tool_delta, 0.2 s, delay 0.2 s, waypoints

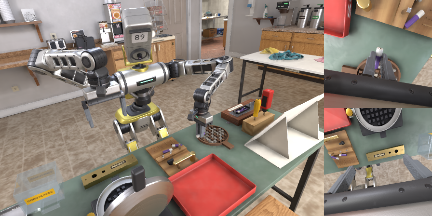R -217 337 583, 0 100 0, -85 0 -53, 110. L 148 580 784, -2 100 -2, -57 1 82, 13. Base. Camera 671, -4 47 88, 100 8 0

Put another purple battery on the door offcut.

R500500500500500500500 L384510483499497497487 B500500500
